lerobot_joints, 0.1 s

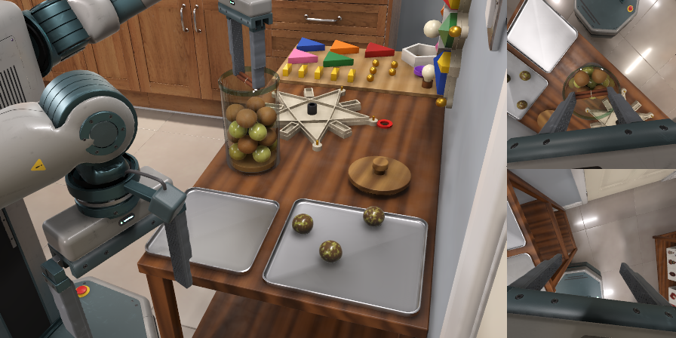R joints 102 40 -86 100 100 -99 76, 605 -220 166, 0 0 -100, -27 -96 0, 128. L joints 119 62 -96 120 111 -100 -64, 474 338 212, 0 0 -100, -84 55 0, 69. Torso joints 579. Base. Camera 925 -511 636, -39 73 -56, 90 44 -5
{"right_j1.pos": 101.5, "right_j2.pos": 40.5, "right_j3.pos": -86.3, "right_j4.pos": 99.8, "right_j5.pos": 100.4, "right_j6.pos": -99.5, "right_j7.pos": 76.4, "right_grip.pos": 100, "left_j1.pos": 119.0, "left_j2.pos": 62.1, "left_j3.pos": -96.4, "left_j4.pos": 119.8, "left_j5.pos": 111.1, "left_j6.pos": -100.0, "left_j7.pos": -64.4, "left_grip.pos": 54, "t1.pos": 579.2, "forward.pos": 0.0, "left.pos": 0.0, "turn_left.pos": 0.0}

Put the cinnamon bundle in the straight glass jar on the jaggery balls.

{"right_j1.pos": 101.4, "right_j2.pos": 40.5, "right_j3.pos": -86.3, "right_j4.pos": 99.9, "right_j5.pos": 100.3, "right_j6.pos": -99.3, "right_j7.pos": 76.4, "right_grip.pos": 100, "left_j1.pos": 116.4, "left_j2.pos": 63.2, "left_j3.pos": -99.2, "left_j4.pos": 122.4, "left_j5.pos": 107.4, "left_j6.pos": -96.0, "left_j7.pos": -60.6, "left_grip.pos": 53, "t1.pos": 580.6, "forward.pos": 0.0, "left.pos": 0.1, "turn_left.pos": 0.0}
